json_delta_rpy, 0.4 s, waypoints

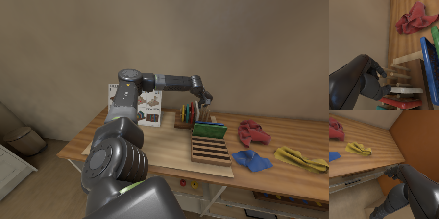R 503 -189 312, 0 0 -100, 100 0 0, 96, tips 15 -12 123, 21 106 124, 4 106 125, -13 107 122, -28 104 102. L 548 462 199, 9 27 -96, -98 17 -5, 10, tips 15 -29 124, 15 -64 125, 7 -44 74, -10 -40 66, -21 -39 60. Base. Head 60 36. Camera 46 77 611, 40 70 -59, 86 -51 -2

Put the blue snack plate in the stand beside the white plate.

{"right": {"position": {"x": 0.2, "y": 0.0, "z": 0.1}, "rotation": {"roll": 0.1, "pitch": -0.1, "yaw": 0.0}}, "left": {"position": {"x": -8.8, "y": -41.5, "z": 2.0}, "rotation": {"roll": -0.9, "pitch": 0.1, "yaw": 26.4}, "thumb": {"thumb_x": -0.1, "thumb_y": -0.1, "thumb_z": 0.0}, "index": {"index_x": -0.3, "index_y": -0.5, "index_z": -0.1}, "middle": {"middle_x": -0.1, "middle_y": -0.1, "middle_z": 0.2}, "ring": {"ring_x": 0.0, "ring_y": 0.0, "ring_z": 0.1}, "little": {"little_x": 0.6, "little_y": 0.1, "little_z": -0.4}}}
